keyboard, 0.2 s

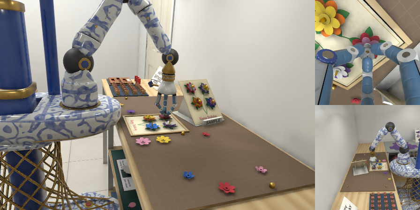R 61 350 956, -1 100 0, 87 1 50, 15, tips 0 -14 146, 14 6 146, -14 8 147. Base. Camera 402, 2 32 95, 100 -7 0

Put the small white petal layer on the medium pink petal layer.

> f4 x3 thumb 0 -3 1 index 3 2 2 middle -4 2 2
